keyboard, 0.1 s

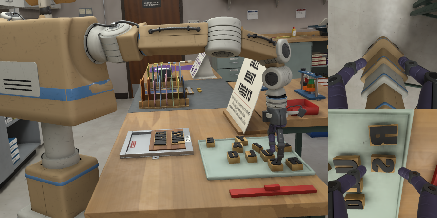R 321 411 996, 0 100 0, -4 0 -100, 56, tips 0 -36 146, 0 36 146. L -485 350 1526, 0 100 1, 97 0 25, 56, tips 0 37 146, 0 -36 147. Base. Camera 467, -1 25 97, 100 6 0

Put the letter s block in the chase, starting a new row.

R> f8 x1
